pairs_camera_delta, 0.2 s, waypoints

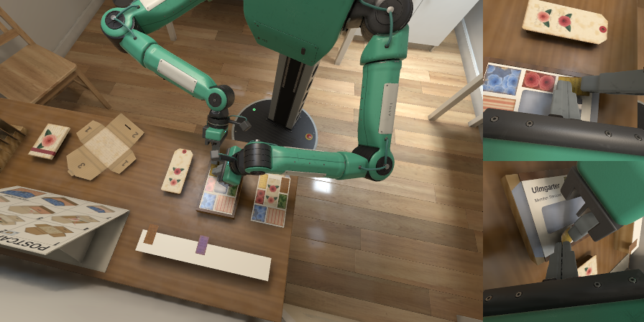R -90 -3 784, -13 89 44, -16 42 -89, 0. L -83 35 773, -60 20 77, 20 -90 40, 0. Base. Camera 781, 0 -41 -91

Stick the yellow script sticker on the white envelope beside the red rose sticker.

R: position x=-1 y=+1 z=+6 | L: position x=-2 y=+5 z=+12 | base forward=+0 left=+0 turn_left=+0.0
